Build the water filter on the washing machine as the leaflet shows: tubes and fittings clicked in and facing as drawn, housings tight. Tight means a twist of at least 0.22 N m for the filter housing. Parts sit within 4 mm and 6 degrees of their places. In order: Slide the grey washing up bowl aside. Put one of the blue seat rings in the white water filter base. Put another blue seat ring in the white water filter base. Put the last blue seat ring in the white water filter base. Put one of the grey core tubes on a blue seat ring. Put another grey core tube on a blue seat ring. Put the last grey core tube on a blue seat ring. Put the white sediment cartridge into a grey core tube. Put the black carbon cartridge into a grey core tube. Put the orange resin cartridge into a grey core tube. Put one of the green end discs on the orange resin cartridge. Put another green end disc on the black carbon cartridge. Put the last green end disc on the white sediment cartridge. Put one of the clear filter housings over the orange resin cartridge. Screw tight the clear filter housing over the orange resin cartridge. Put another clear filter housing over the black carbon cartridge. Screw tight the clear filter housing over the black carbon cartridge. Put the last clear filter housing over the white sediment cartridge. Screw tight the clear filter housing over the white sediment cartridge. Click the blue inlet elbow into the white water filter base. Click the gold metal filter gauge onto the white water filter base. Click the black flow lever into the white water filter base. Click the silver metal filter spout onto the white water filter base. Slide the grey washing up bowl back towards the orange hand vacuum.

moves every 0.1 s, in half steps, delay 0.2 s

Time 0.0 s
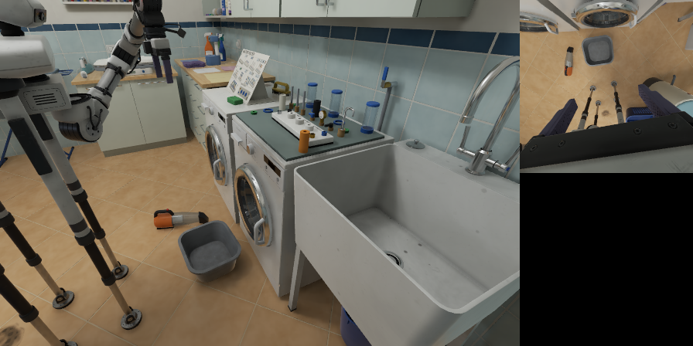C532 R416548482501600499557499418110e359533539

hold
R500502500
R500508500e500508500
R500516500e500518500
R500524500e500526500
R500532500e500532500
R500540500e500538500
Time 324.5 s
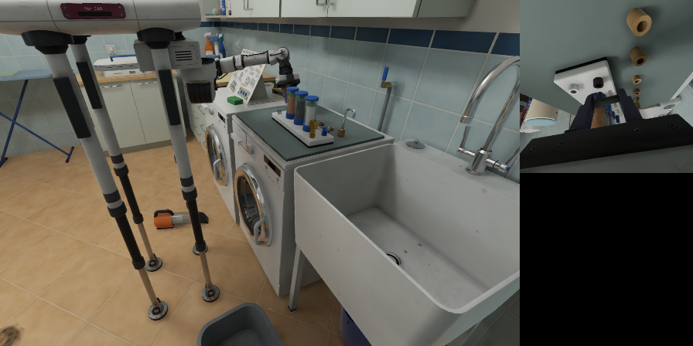C532 R541592561519583448595499532043e440557593

R503504491
R503504491502500501500
R503506492
R502508494
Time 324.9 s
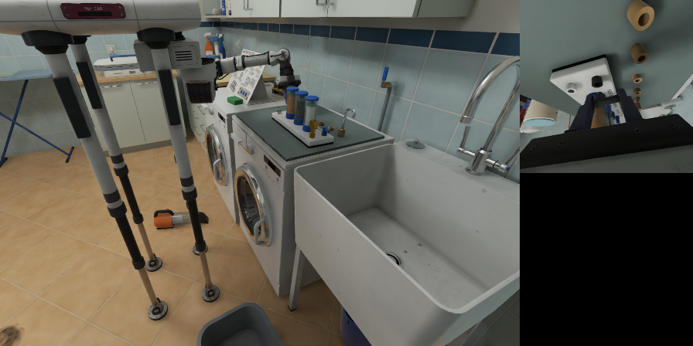C532 R541593559519583448595499532043e441557593

R501510496e500500500
R501512498e494496500
R500510500e496504500
R499510502e496508500
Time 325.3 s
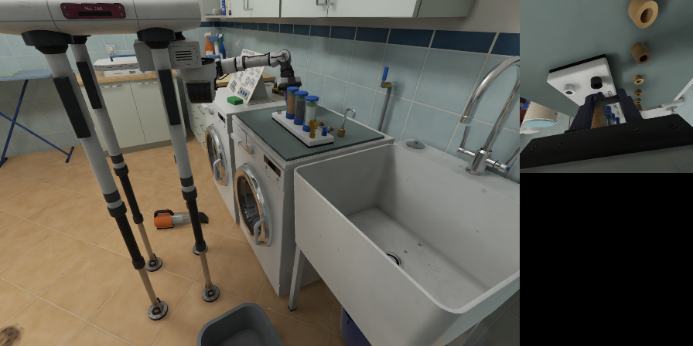C532 R542595558519584448595499532043e441557593

R500510500
R500512500
R500516500
R497516501
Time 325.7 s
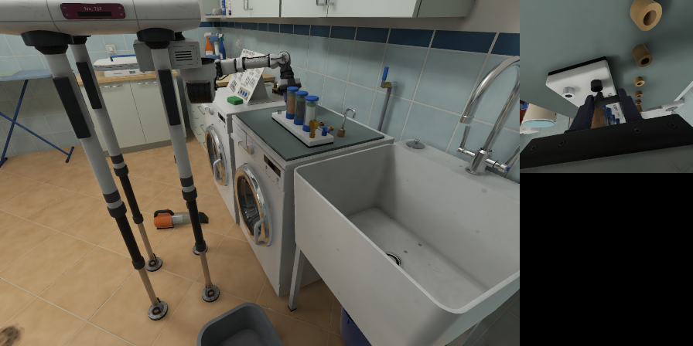C532 R542597558519583448595499532043e441558593

R497518503
R497520503
R496522505
R496526505
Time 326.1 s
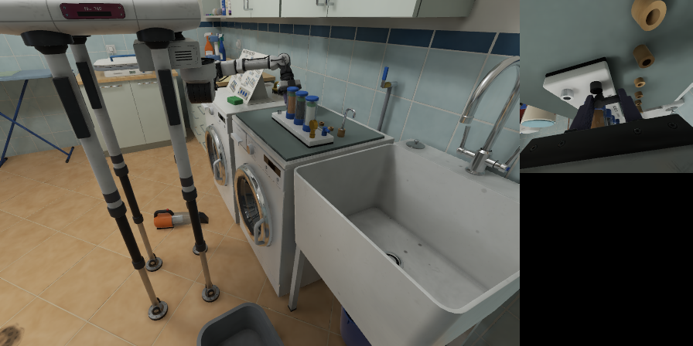C532 R542598558520582447595498532043e441560594

R499500502500500500500
R499498504502500501500
hold
hold
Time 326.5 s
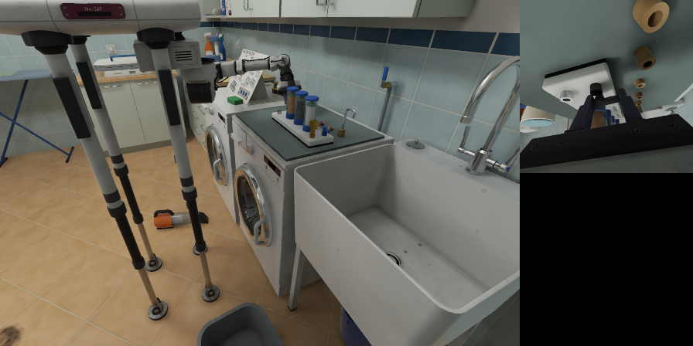C532 R542598558520582447595498533043e440560594

hold
R497502501
R497502503504502501500
R497500503
R497496503
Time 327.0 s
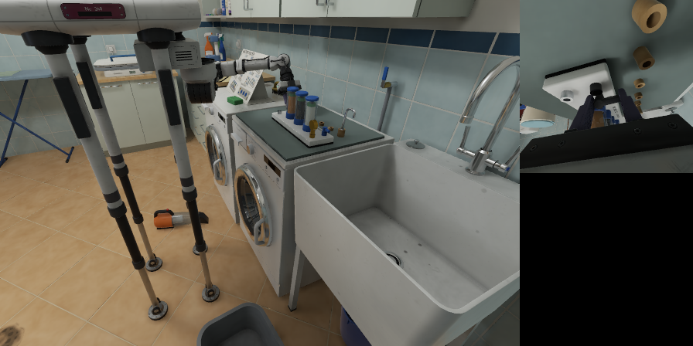C532 R542598558520583448595498532043e440560594

hold
R497498503
hold
hold
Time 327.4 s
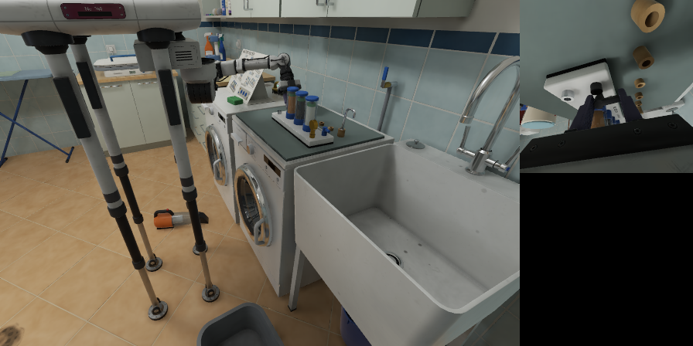C532 R542598558520583448595498532043e440560594

hold
R497506501
R497510501
R497512501
R497516503
R499520504
R499522504
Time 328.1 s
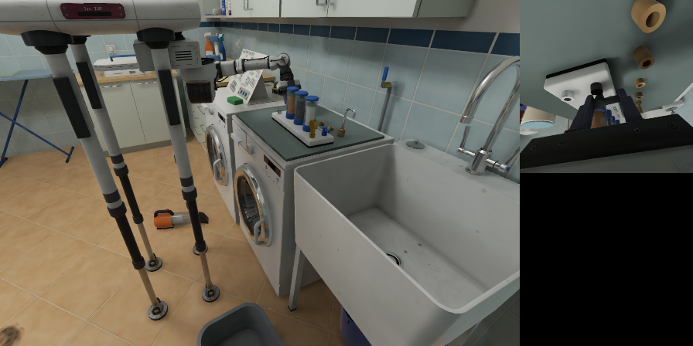C532 R542598558520583447595498532043e440560594

R497524503
R497526503
R497530503
R499502502502500501500
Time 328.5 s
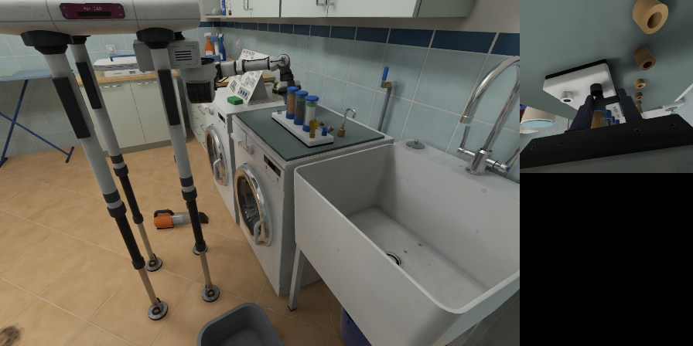C532 R542599558520582447595498532043e440561594

hold
hold
hold
hold
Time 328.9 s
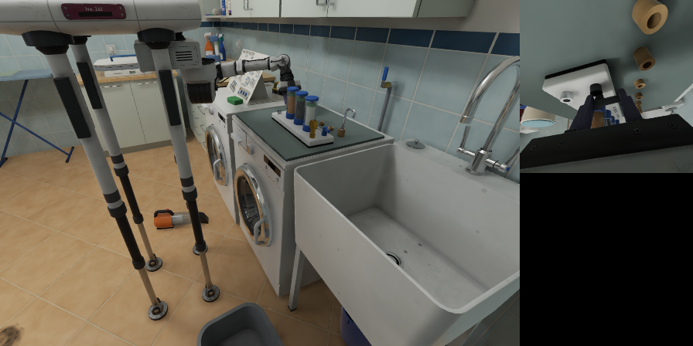C532 R542599558520582447595498533043e440561594

hold
R497500503503502503500
R497498503
hold
R497498503502500501500
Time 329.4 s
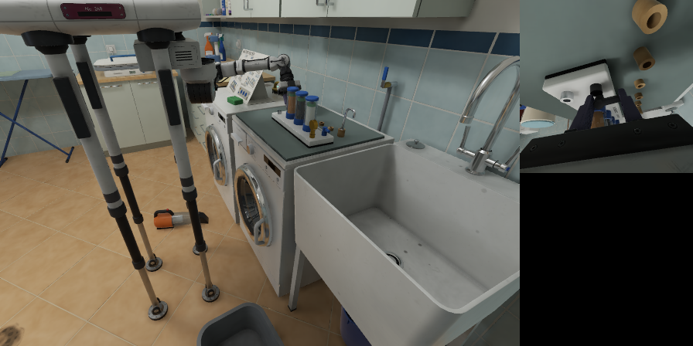C532 R542599558519583448595498532043e441561594

hold
hold
hold
R497504501
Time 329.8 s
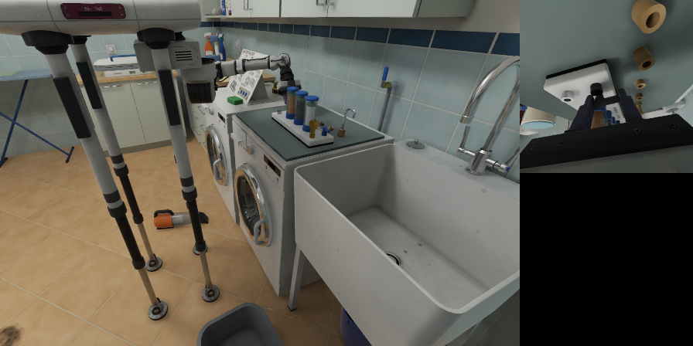C532 R542598558519583448595498532043e441560594

R497508501
R497512501
R497516501
R497518503
R497520503
R497524503
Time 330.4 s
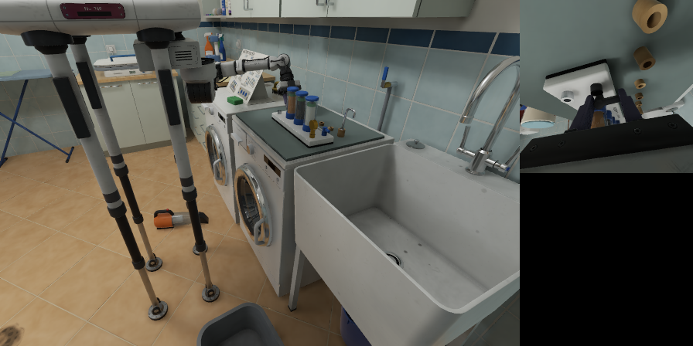C532 R542599558520583447595498532043e440561594

R499528504
R501502503500500500500
R499502502502500501500
hold
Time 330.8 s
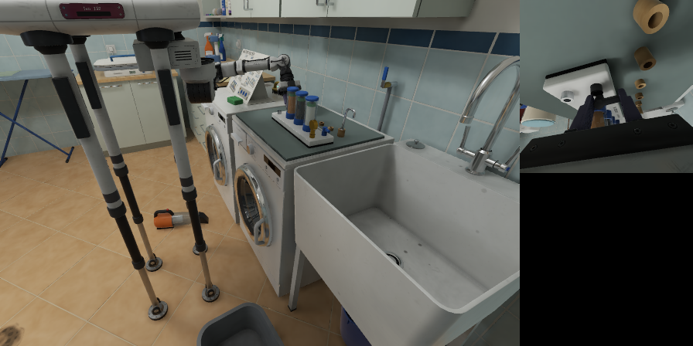C532 R542599558519582446595499532043e441562594

hold
hold
hold
R497500503504502501500
R497498503
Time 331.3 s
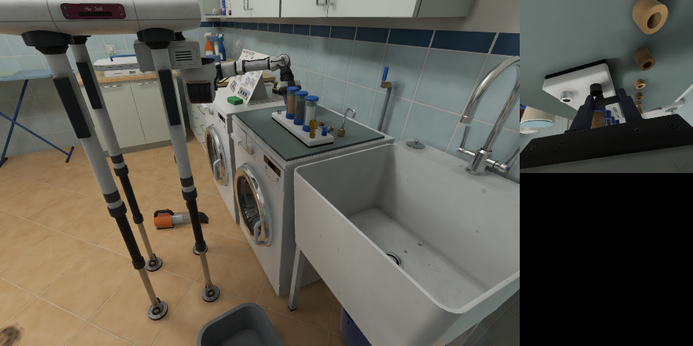C532 R542599558520583447595498533043e441562594

hold
R497498503
hold
hold
R497488503505500504500
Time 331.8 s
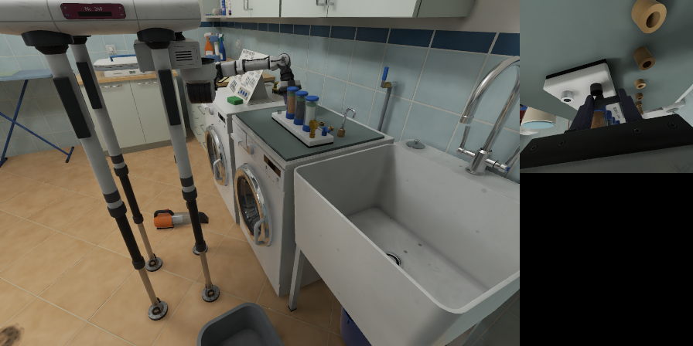C532 R542598558519583448595498532043e441561594

R496480505508498507500
R497478508514498507500
R497482509522498510500
R496486511530498511500e515434493
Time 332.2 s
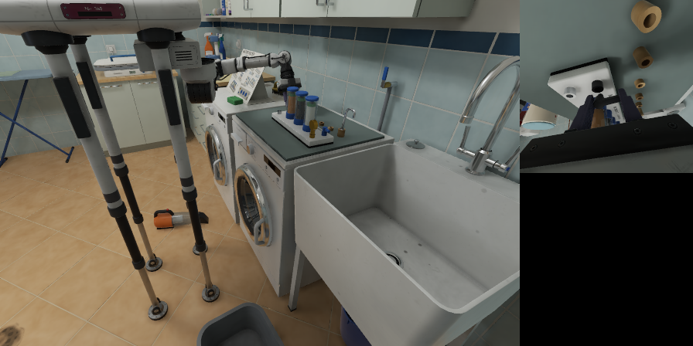C532 R541595559516587454594500533043e442556593

R496490511534498512500
R496492511534498512500
R496496511534498512500
R497498509532498512500
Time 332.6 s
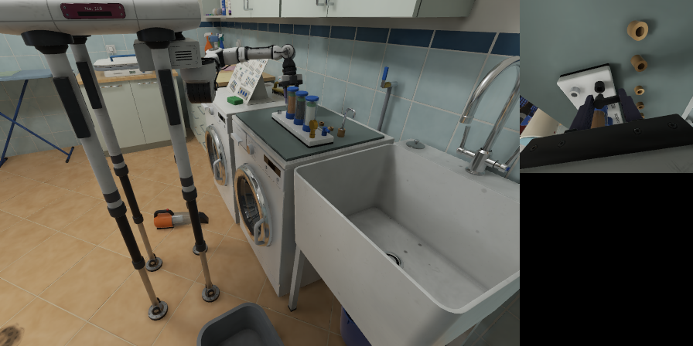C532 R540593561509597476594500534043e446542591

R497498508530498511500
R496498505524500509500
R496500505521500508500e520482492
R499500504515500506500e518498496
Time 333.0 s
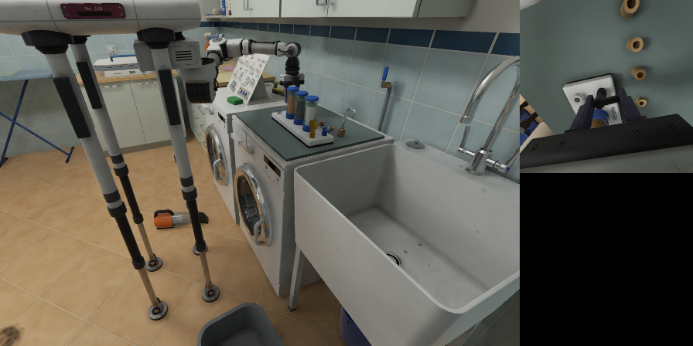C532 R540592563501600498594500535043e452533588

R499500502509500503500e515506499
R500500500506500502500e508506501
hold
hold
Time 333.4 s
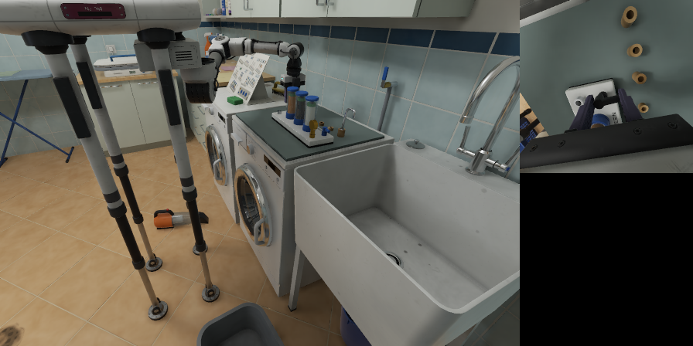C532 R539592564498600506593500536043e454533588

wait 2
R501502498498500499500
R503504492498504499500
R503504491496506499500
R504504489496506499500
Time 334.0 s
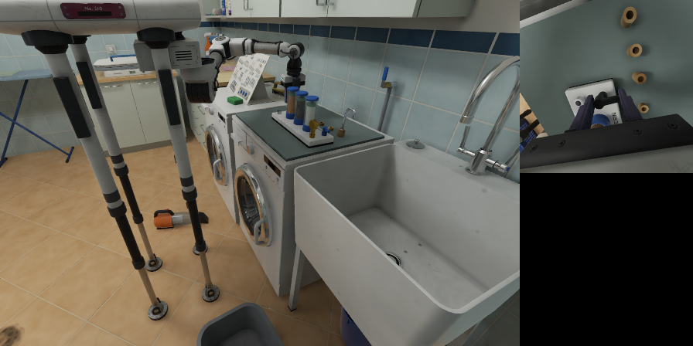C532 R539593563498600506594500535043e455534588

R503506491496506499500
R505508491
R504510495498504499500
R501510498
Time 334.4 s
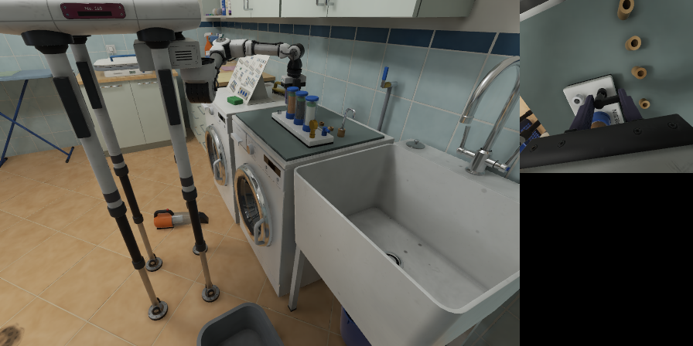C532 R540594561499600503595500531043e455535589

R498512499
R500512500
R500510500
R500514500
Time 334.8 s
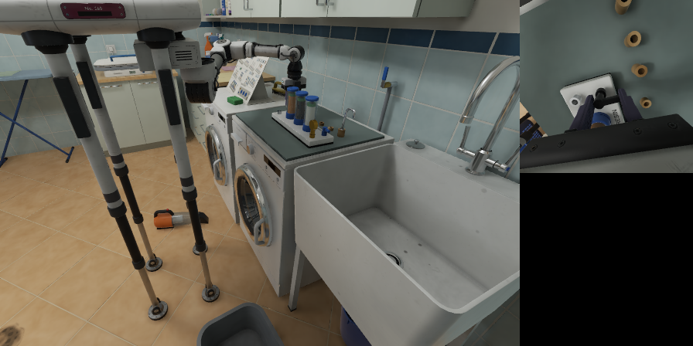C532 R541596560499600503596500529043e456537589

R500512500
R500510500
R500510500
R501512498
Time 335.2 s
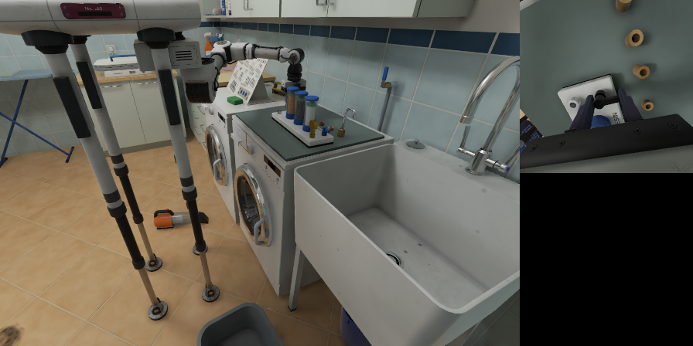C532 R541598560499600503596500529043e456538589

R501514498
R500520500
R500524500
R502500501
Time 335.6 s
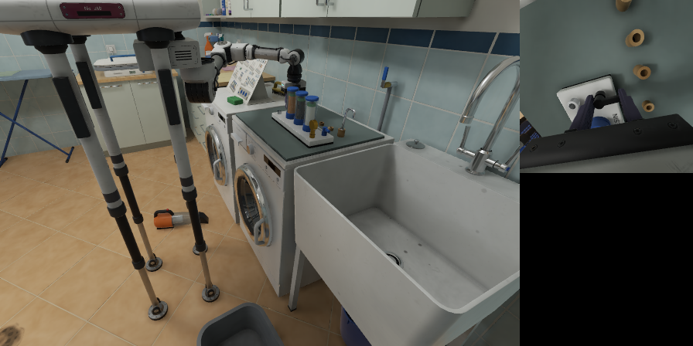C532 R541599560499600503596500529043e456538590

R501500498
hold
hold
hold
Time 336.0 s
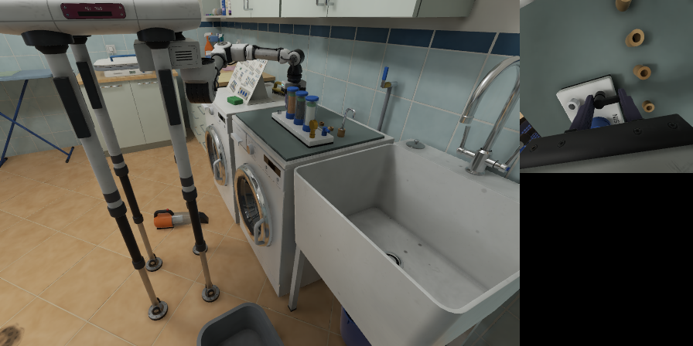C532 R541599560499600503596500529043e456539590

hold
R501498498
R501494498
hold
hold
R500500500500500500500
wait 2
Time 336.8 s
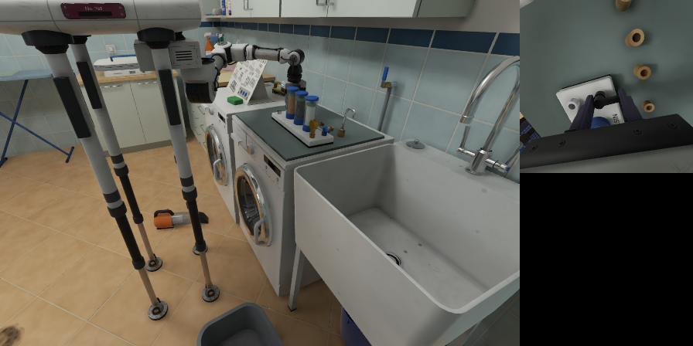C532 R541599560499600503596500529043e456539589

hold
R500500500498500499513
hold
hold
R500500500500500500500
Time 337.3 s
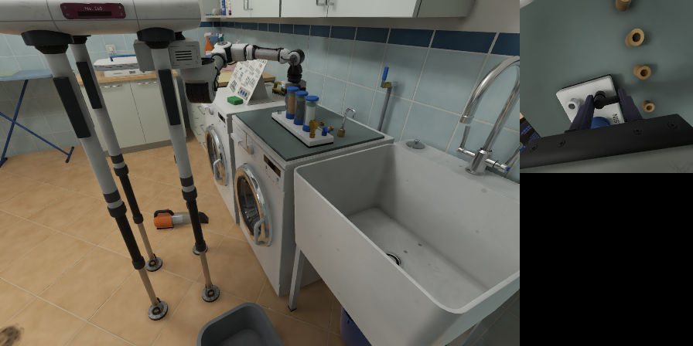C532 R541599560499600503596500529043e456539589

hold
hold
R500492500
R500472500498500499500
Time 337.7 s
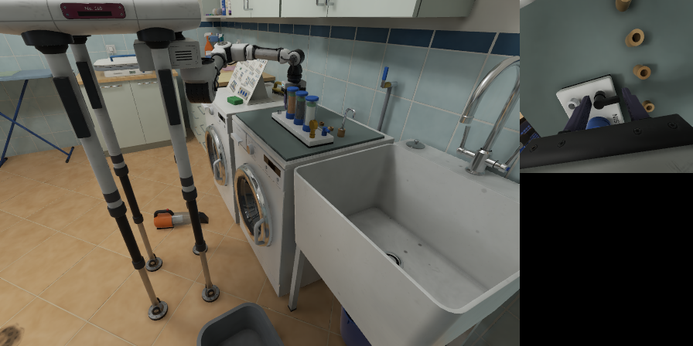C532 R541599560499600504596500529056e456539589

R505452498
R515434493498498499500
R533426485e532462482
R553426471500498500500e556460474
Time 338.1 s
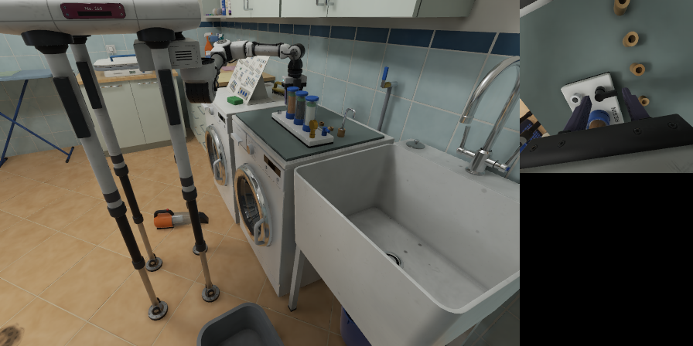C532 R542589560500600502595500530056e457535588

R565434456500496500500e572464467
R569450440500494500500e578472462
R565466426500494500500e579478459
R560480413502494501500e578484456
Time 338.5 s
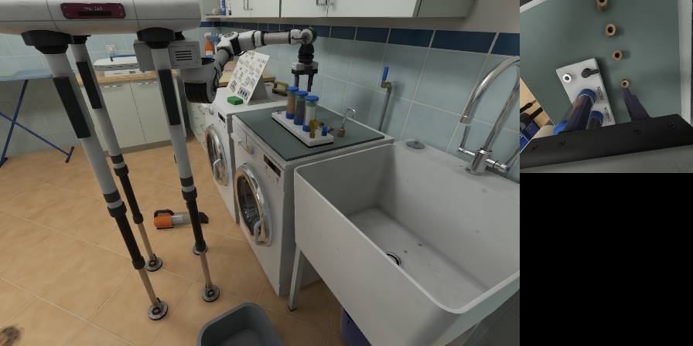C532 R555575550499600502594500533056e471527581

R555492407e577486452
R555496407503496499500
R557498408503494499500
R561496409504496501500
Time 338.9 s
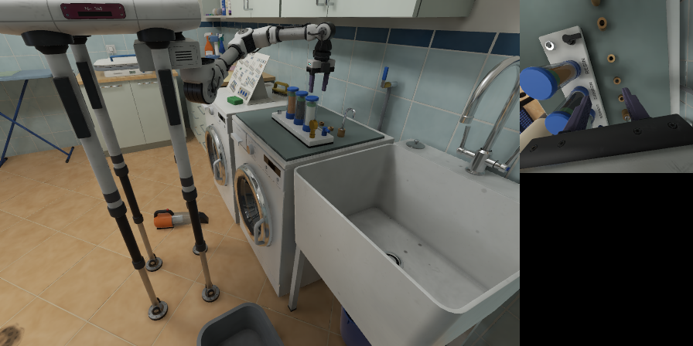C532 R568572531499600503593500536056e489524571

R560498413504496501500e576498428
R556500418504496500500e565498428
R550500429e556502433
R542502439503498499500e547506441
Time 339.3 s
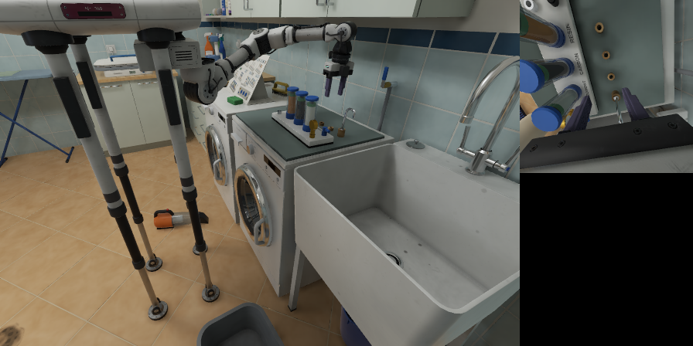C532 R581572511497600506592500540056e505524555

R533506450502498501500e535506451
R524508464
R515506478
R505504491501500498500
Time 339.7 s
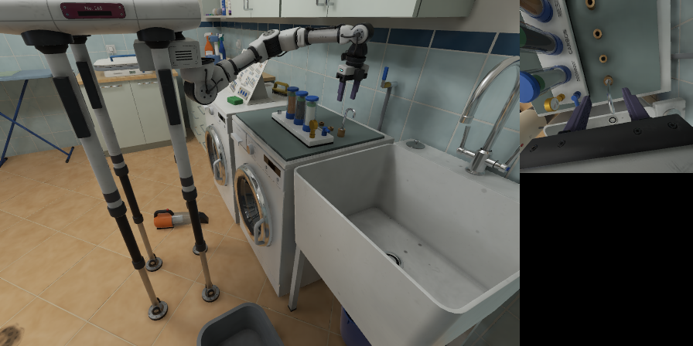C532 R588573500496600507591500541056e514526544

hold
R500500500
hold
hold
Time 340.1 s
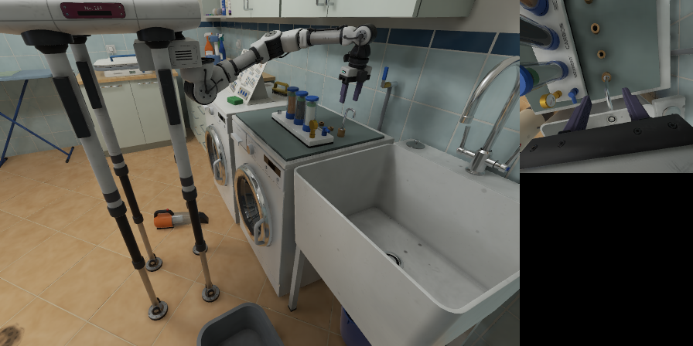C532 R589573499497600508591499541056e515526543

hold
R500522500501500503472
R500546500503500503500
R502558501
R500556500
R500544500e502516507
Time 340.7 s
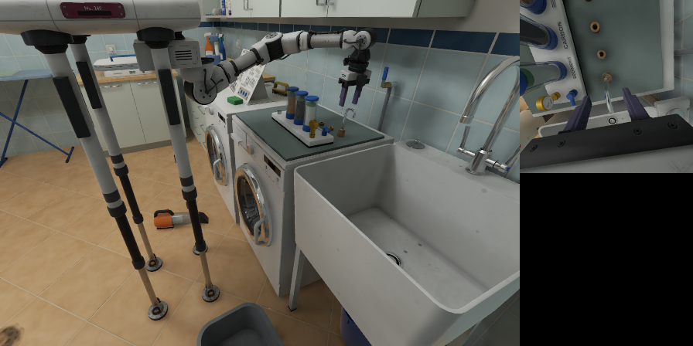C532 R589580499496600509591500540052e516530544

R500532500e500510504
R500514500e499504502
hold
hold
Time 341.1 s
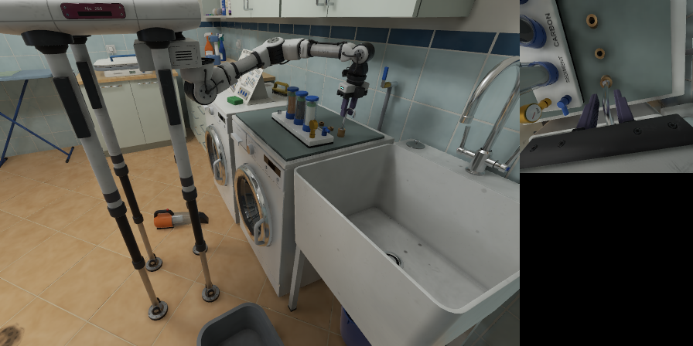C532 R589589499496600509591500541028e516533545

hold
R500500500500500500472
hold
hold
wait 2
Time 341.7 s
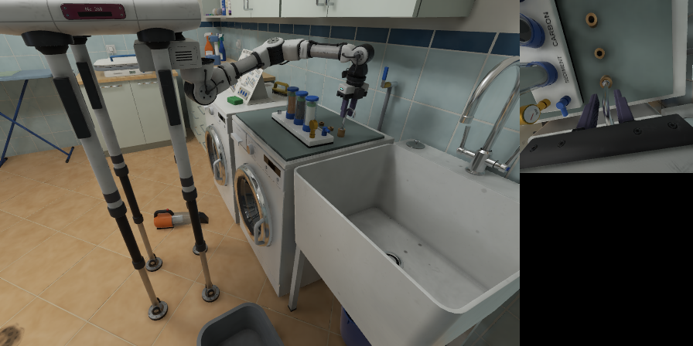C532 R589589499496600509591500541027e516533545

hold
R500498500
R500488500
R500472500
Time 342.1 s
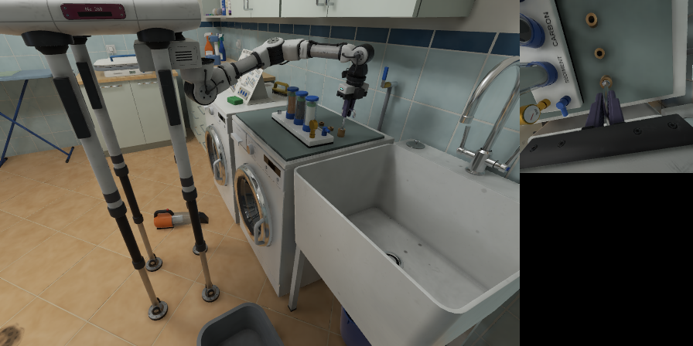C532 R589589499496600509591500541009e516533545

R500460500
R499458502
R493462506500508500500
R487468512500518500500
